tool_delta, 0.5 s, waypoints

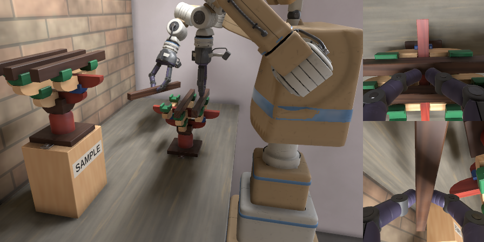R -94 285 1052, -33 86 -37, 75 0 -66, 12, tips 0 -14 145, 0 14 147. L 71 263 925, 0 100 0, -22 0 -98, 3, tips 0 10 146, 0 -10 147. Base. Camera 487, 0 37 93, 100 -1 0

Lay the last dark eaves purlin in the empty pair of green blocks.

R466573489476500459489t500527485i500461474 L500500500500500500501t500500500i500499500 B500500500
